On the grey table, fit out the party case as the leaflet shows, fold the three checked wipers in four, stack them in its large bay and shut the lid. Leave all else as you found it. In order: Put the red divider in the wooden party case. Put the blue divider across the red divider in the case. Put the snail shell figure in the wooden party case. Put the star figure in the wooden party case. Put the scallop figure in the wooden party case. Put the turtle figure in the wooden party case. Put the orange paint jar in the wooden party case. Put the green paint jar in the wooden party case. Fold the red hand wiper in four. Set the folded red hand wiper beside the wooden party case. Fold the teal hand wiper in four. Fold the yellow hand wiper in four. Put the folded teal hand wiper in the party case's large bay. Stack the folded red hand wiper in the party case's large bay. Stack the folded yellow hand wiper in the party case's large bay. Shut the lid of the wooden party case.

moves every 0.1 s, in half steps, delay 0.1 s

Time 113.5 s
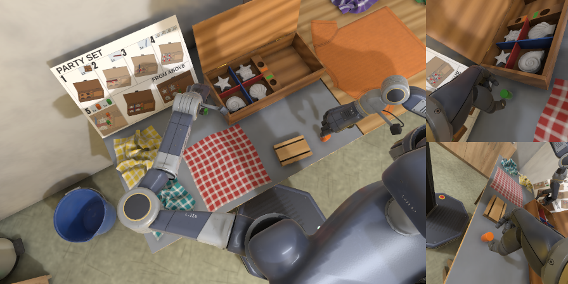C572 R599719331500600500405500468023t515521624i515574625m506543574r490540566l479539559e693672311 L488720358500600500481500402024t515480625i515426626m506456574r490460566l479461560e457657259

R501526497i500500501 L501522497
R501522497i500501500r500500501 L501518497t500499500i500501500
R501516497 L502514499t500501500
R501510497i500499500 L502510499
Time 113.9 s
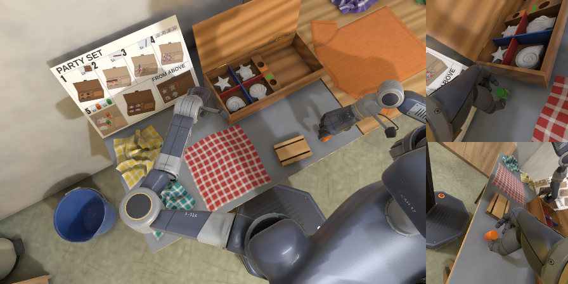C572 R599725331500600500405500469023t515520624i515574625m506543575r490540566l479539560e693675309 L488724358500600500481500402023t515479624i515426626m506456574r490460566l479461560e457660259

Rl500500499
R499500498
hold
Lt500499500
Rt500504500i500495499 Lt500496500i500504500
Ri500494499 Li500505500
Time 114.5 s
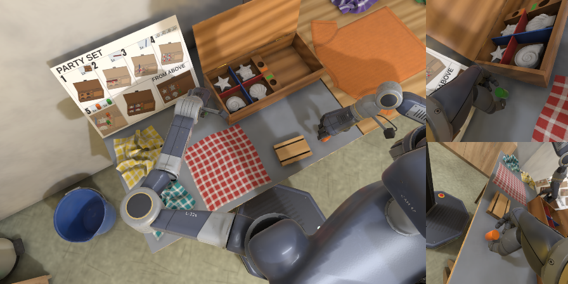C572 R599725331500600500405500469022t515521624i515572625m506543575r490540566l479539559e693676309 L488725358500600500481500402022t515479624i516427626m506456574r490460566l479461560e458661259

Rt500504500i500495500 Lt500496500i500505500
Rt500503500i500497500 Lt500496500i500505500
Rt500503500i500497500 Lt500496500i500505500
Rt500503500i500496500 Lt500496500i500505500
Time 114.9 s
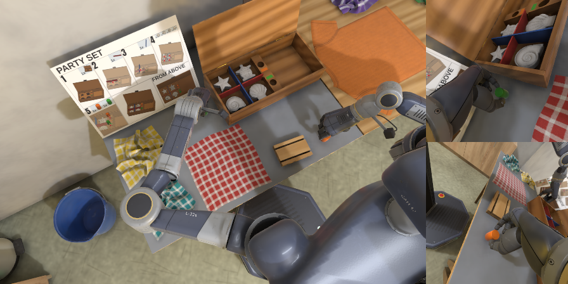C572 R599725331500600500405500469015t515525624i515567625m506543575r490540566l479539559e693676309 L488725358500600500481500402015t515475624i516433626m506456574r490460566l479461560e458661259

Rt500504500i500496500 Lt500496500i500506500
Rt500504500i500496500 Lt499500500i500502500
Rt500501500i500499500 Lt500495499i500506498m500500499r500500499l500500499
Rt500505498i501494498m500500498r500500498l500500499 Lt501490497i501510496m500500497r500500497l500500498
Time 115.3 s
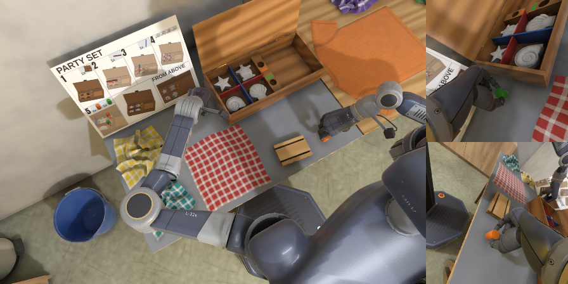C572 R599725331500600500405500469011t515528625i515565626m506543575r490540566l479539559e693676309 L489725358500600500481500402012t515474625i516436626m506456574r490460566l479461560e458661259

Rt500510497i501489497m500500497r500500497l501500497 Lt502486496i502512496l501500497
Rt501512497i502488497m500500497r500500497 Lm500500497r500500497
Rt501512497i501489497m500500497r500500497l501501497 Lt501487497i502512497m500500497r500500497l501500497
Rt501513497i501488496m500500497r500500497 Lm500500497r500500497
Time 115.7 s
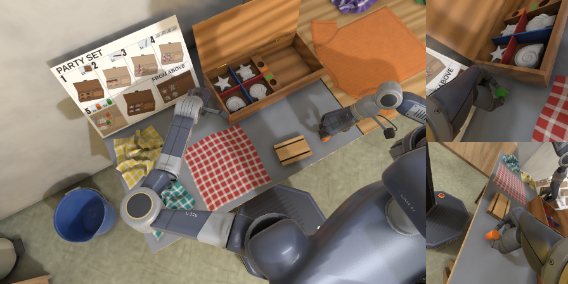C572 R599725331500600500405500469010t515528624i516563625m506544571r490540563l479539556e693676309 L488725358500600500481500402010t516472624i516437625m506456570r490460562l480461556e458661259

Rm500500497r500500497l500500498 Li501513496m500500497r500500497l500500498
Rm500500497r500500497l500500498 Lt500488497m500500497r500500497l500500498
hold
R501496497t502513497i502489497m500500497r500501497l500501498 Lm500500497r500499497l500499498
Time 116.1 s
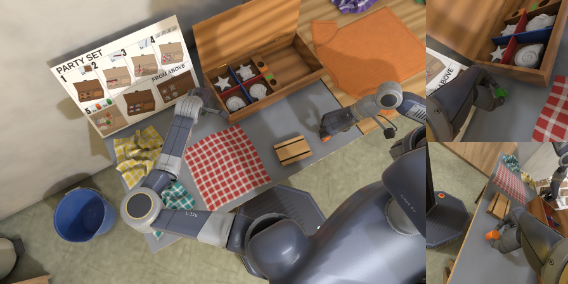C572 R599725331500600500405500469010t515528624i515563625m506544568r491540560l479540554e693676309 L488725358500600500481500402010t516472624i515437625m506456567r490460559l479461554e458661259

R500482500e497486511
R497466505m500500497l500501498 Lm500500497
R490452514m500500497r499501499
R482446523500502500500 Lm500499498r499499499l500499499
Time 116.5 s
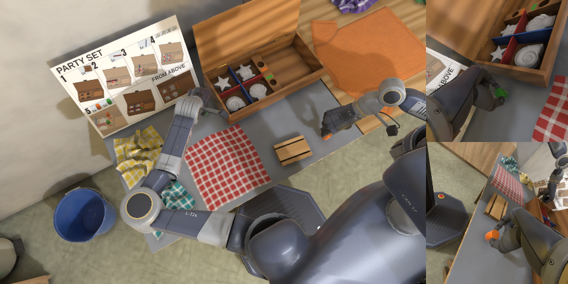C572 R599720332500600500405500469010t515529624i516563625m507544565r491541557l479541552e693673311 L489725358500600500481500402010t515472624i515437625m507456564r490459557l479460552e458661259

R470452537499504498500t501512497m500501499r499501499l500501499
R458464551500506500500e472478578
R453472557500506500500e466480578 Lr500498499l500499500
R453474557500508500500r500502499e459480574
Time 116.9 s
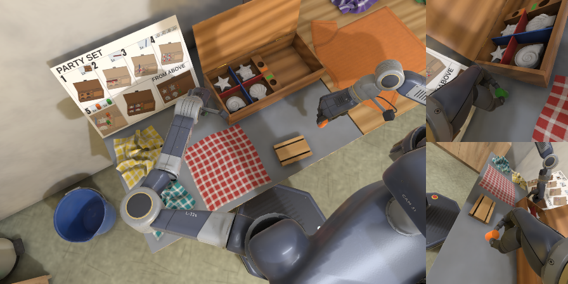C572 R592711341500600500404500472010t515529624i516563625m507545563r490542556l478542551e689669324 L488725358500600500481500402011t515472624i515437625m507455562r490458556l478459551e458661259

R452472555500508500500e459480568
R452472555501508502500e458480560
R453472557501506502500e453480557
R453474557500506500500e454484553
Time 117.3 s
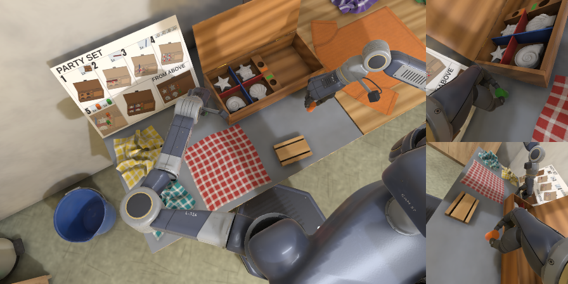C572 R581705354500600499403500477010t515529624i516563625m507545563r490543556l478542551e680664339 L488725358500600500481500402011t515472624i515437625m507455562r490457556l478458551e458661259

R453474557502508499500e453482549
R453478557503508501500e449480546
R452486559503506501500e450490541 Le500498500
R452492559500506500500e447496538
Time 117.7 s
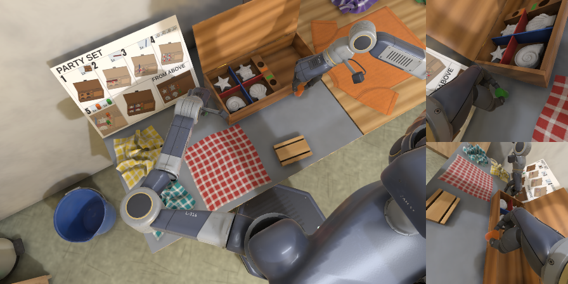C572 R570701367500600499402500482010t515529624i516563625m507545563r490543556l478542551e669660350 L488725358500600500481500402011t515472624i515437625m507455562r490457556l478458551e457661259

R452498559500506500500e443490537
R452502559502506499500 L501498497
R451498562503508501500 L501484497
R451498562501508502500 L501470497e499482498
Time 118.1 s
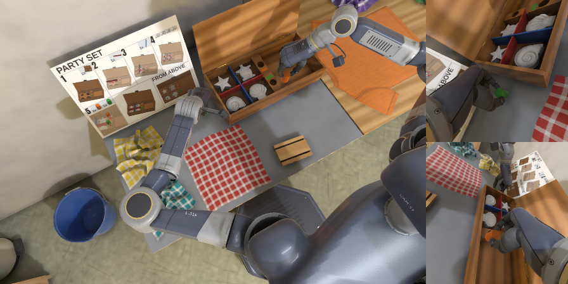C572 R560700381501600499401501487010t515529624i516563625m507545563r490543556l478542551e657659358 L488725358500600500481500402011t515472624i515437625m507455562r490457556l478458551e457661259

R452500561500506500500 L501454497e498472501
R454502559502506499500 L501440496e497468499
R455504556503506501500 L503434495
R458506553503506501500 L501432497
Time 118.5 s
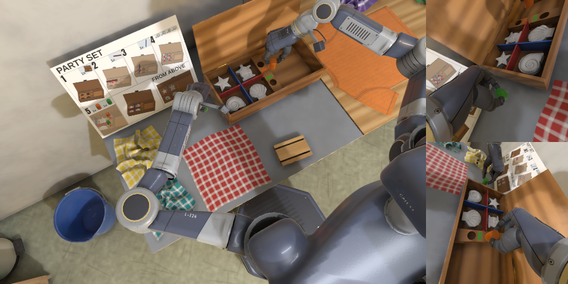C572 R549701394501600499400500492010t515529624i516563625m507545563r490543556l478542551e643658363 L488714358500600500481500402011t515472624i515437625m507455562r490457556l478458551e457655258

R470526539 L503444495
R482538523e470516503 L501450497e502472499
R493538511e485516500 L501460497
R497528505e493514498 L503472497
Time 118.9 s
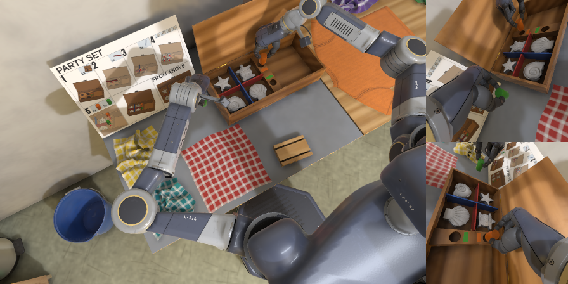C572 R543707402501600499400500494010t515529624i516563625m507545563r490543556l478542551e633660365 L489703357500600500481500402011t515472624i515437625m507455562r490457556l478458551e457649258

R501514502 L501486497
hold
R501500497500502500500 L502498499
hold
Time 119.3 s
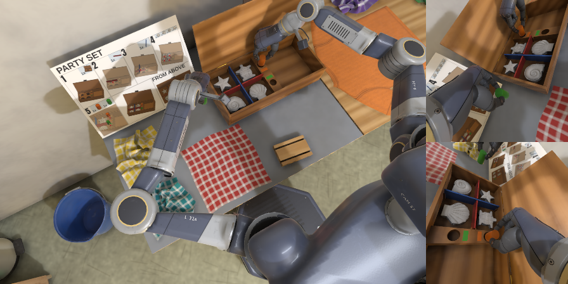C572 R543710403500600500400500494010t515529624i516563625m507545563r490543556l478542551e633662365 L489700357500600500481500402011t515472624i515437625m507455562r490457556l478458551e457647257

hold
hold
Lt499487496
R499498496t502512497
hold
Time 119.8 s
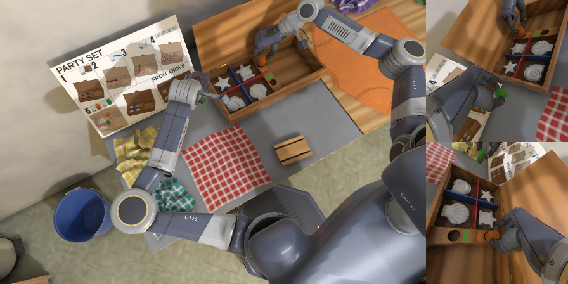C572 R543710403500600500400500495010t515529624i516563625m507545563r490543556l478542551e633662365 L489700357500600500481500402011t515472624i515437625m507455562r490457556l478458551e457647258

R499502496
R499504496
R499508496
R501512497
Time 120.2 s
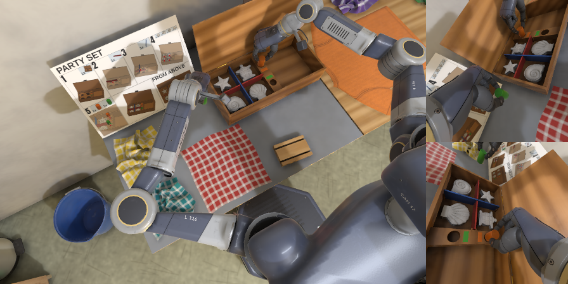C572 R542710402500600500400500494010t516529624i516563625m507545563r490543556l478542551e633662365 L489700357500600500481500402011t514472624i515437625m507455562r490457556l478458551e457647258

R502514499 Lt502487497
R502514499
R501514497
R501512497
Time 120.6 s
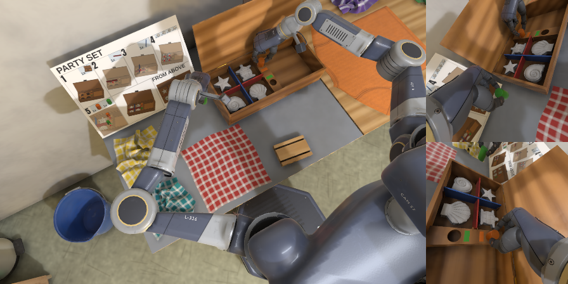C572 R542714402500600499400500494010t516529624i516563625m507545563r490543556l478542551e632664365 L489700357500600500481500402011t514472624i515437625m507455562r490457556l478458551e457647258

R501510497
R501506497
R501504497
hold
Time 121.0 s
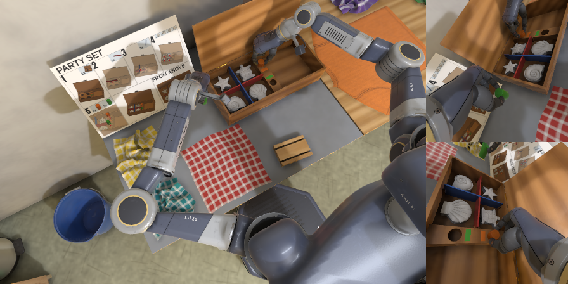C572 R542716402500600500400500495010t516529624i516563625m507545563r490543556l478542551e632666365 L489700357500600500481500402011t514472624i515437625m507455562r490457556l478458551e457647258

hold
Rt503519494i503481493r500500501l500499501
Rt503526490i504475489
R501506497t503527490i504474489
R501508497t503528490r500500499l501500500
R501508497i503474489
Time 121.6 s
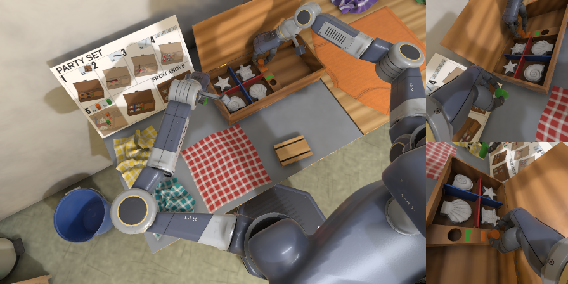C572 R542716403500600500400500495009t516529624i519562625m507545563r490543557l478541551e632666365 L489700357500600500481500402011t514472624i515437625m507455562r490457556l478458551e457647258

R501510496t504527490
R501512497t506528490
R502512499
L500500500
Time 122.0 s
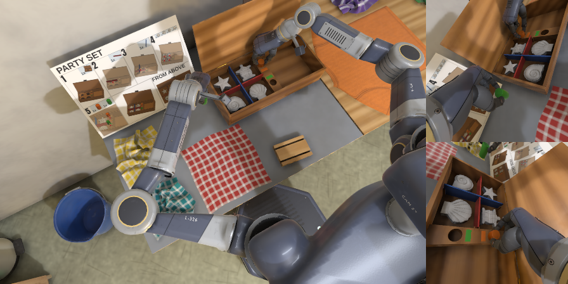C572 R542716402500600500400500494009t513529624i516562625m507545563r490543556l478541551e632666364 L489700357500600500481500402011t514472624i515437625m507455562r490457556l478458551e457647258

hold
R502512499
hold
Rt506522493i503481493
R502506499t502507498i501493498
R502500499t500499500i500501500
R502498499t500498500i500502500
Rt500497500i500503500
